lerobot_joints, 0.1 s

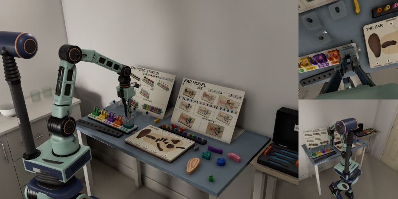R joints 5 15 -16 109 5 56 -8, 442 -140 107, 0 0 -100, -27 -96 0, 13. Torso joints 289. Base. Camera -1003 -1048 935, 81 42 -40, 44 -90 -5
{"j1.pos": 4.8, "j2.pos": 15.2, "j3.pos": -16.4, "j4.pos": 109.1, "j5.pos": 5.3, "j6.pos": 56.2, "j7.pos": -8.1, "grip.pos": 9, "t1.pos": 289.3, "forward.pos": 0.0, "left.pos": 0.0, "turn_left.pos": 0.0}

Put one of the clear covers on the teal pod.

{"j1.pos": 4.9, "j2.pos": 15.7, "j3.pos": -16.3, "j4.pos": 109.9, "j5.pos": 5.6, "j6.pos": 54.9, "j7.pos": -8.4, "grip.pos": 0, "t1.pos": 289.3, "forward.pos": 0.0, "left.pos": 0.0, "turn_left.pos": 0.0}
